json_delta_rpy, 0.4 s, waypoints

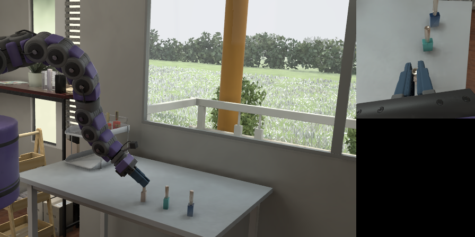R 106 -615 82, -23 -72 -65, -95 30 0, 12. Base. Camera -1369 -446 617, 96 -19 -18, -18 -98 5

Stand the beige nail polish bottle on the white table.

{"arm": {"position": {"x": 0.7, "y": -0.7, "z": -1.4}, "rotation": {"roll": -0.3, "pitch": 0.1, "yaw": 0.6}, "grip": 0.00}, "base": {"forward": 0.0, "left": 0.7, "turn_left": 0.0}}
